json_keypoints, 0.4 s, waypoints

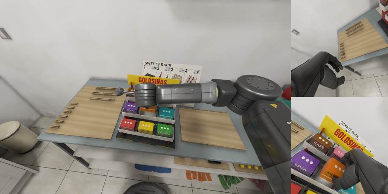R 470 30 214, 18 -3 -98, 98 -12 18, 28, tips 15 17 124, 15 75 125, 6 45 63, -10 42 56, -22 42 51. L 167 480 290, 0 0 -100, -96 -29 0, 18, tips 13 -29 124, 21 -62 125, 4 -62 125, -10 -40 66, -22 -39 60. Base. Camera 86 10 609, 73 7 -68, 9 -100 0
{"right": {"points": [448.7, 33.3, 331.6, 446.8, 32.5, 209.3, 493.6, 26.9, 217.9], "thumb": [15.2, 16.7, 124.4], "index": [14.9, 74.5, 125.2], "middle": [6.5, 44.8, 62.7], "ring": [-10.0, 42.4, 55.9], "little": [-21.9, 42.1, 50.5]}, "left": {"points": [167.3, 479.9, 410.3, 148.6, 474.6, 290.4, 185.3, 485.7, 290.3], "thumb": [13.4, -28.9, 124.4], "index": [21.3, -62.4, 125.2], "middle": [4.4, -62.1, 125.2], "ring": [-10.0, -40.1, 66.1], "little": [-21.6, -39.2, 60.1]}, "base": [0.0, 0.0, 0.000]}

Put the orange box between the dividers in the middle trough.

{"right": {"points": [450.5, 33.2, 291.2, 456.1, 31.0, 170.2, 488.3, 27.2, 176.3], "thumb": [17.1, 40.9, 119.1], "index": [18.0, 52.3, 119.2], "ring": [-10.2, 42.6, 55.8], "little": [-21.5, 42.1, 50.4]}, "left": {"points": [167.2, 480.3, 411.0, 148.7, 475.1, 291.0, 185.3, 486.3, 291.0], "thumb": [14.0, -28.9, 124.5], "index": [21.4, -62.4, 125.2], "middle": [4.7, -62.5, 125.2], "ring": [-9.8, -40.2, 66.6], "little": [-21.4, -39.3, 60.1]}, "base": [0.0, -0.1, 0.000]}
